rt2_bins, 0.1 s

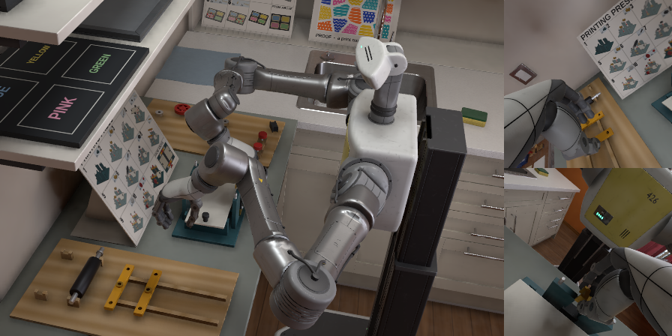R 403 45 137, -1 -2 -100, -99 -13 2, 16, tips 16 33 134, 26 66 136, 6 64 135, -11 62 131. L 498 339 213, 0 0 -100, -100 0 0, 34, tips 14 -25 134, 25 -76 136, 7 -75 135, -11 -76 132. Base. Camera 166 1439 1235, 12 -79 -60, -98 -19 6

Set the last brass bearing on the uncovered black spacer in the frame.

0 128 129 126 128 128 130 252 128 128 128 128 128 128 128 128 128 128 128 128 128 128 128 128 128 128 171 128 128 128 128 128 128 128 128 128 128 128 128 128 128 128
